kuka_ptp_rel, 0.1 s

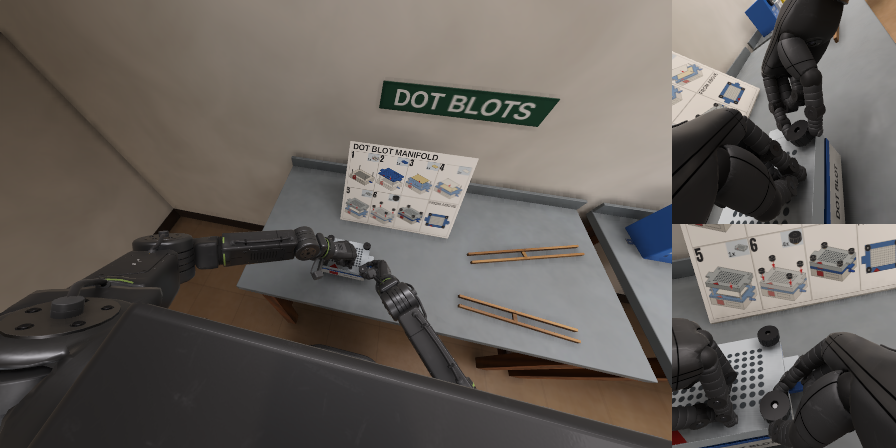R joints -6 16 -37 103 -7 -45 91, 406 -9 76, 16 68 -71, 88 -43 -21, 10, tips 5 24 103, 15 55 106, 5 38 53, -8 36 47, -18 35 43. L joints 36 39 -80 95 56 -25 -8, 413 41 71, 1 -16 -99, -47 87 -15, 0, tips 14 -38 99, 22 -41 105, 4 -32 100, -8 -35 50, -18 -34 46. Torso joints 870. Base. Camera 117 18 748, 54 12 -83, 22 -98 0

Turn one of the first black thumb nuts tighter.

R: PTP_REL {A1 0.58, A2 1.45, A3 -0.88, A4 0.57, A5 0.72, A6 1.37, A7 -1.50}
R: GRIP(12.2)
R: SET_thumb({thumb_x -0.3, thumb_y -1.0, thumb_z 0.1})
R: SET_index({index_x -0.5, index_y 2.6, index_z 0.5})
L: PTP_REL {A1 0.04, A2 0.35, A3 0.33, A4 0.88, A5 -0.41, A6 -0.58, A7 0.56}
